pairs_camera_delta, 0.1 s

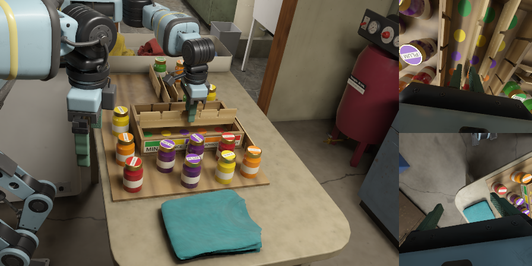R -203 12 709, -13 82 55, -4 -56 83, 110. L -29 -52 1155, -12 82 56, -30 -57 77, 17. Base. Camera 1470, 13 -82 -55

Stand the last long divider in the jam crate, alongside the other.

R: position x=+0 y=+0 z=+0 | L: position x=+0 y=+0 z=+0 rotation rx=+0.0 ry=-0.1 rz=+0.1 grip=-17 | base forward=+0 left=+0 turn_left=+0.0
